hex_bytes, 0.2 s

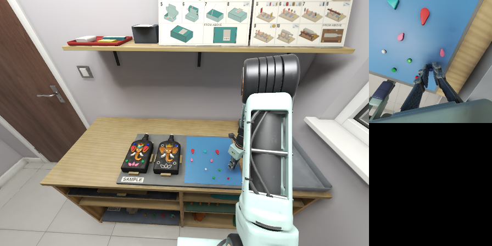R 272 679 437, -1 100 0, 84 1 55, 14. Base. Camera 734, 0 64 77, 100 0 0

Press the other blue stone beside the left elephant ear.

9456FB77B7F77E2804EE3800800800
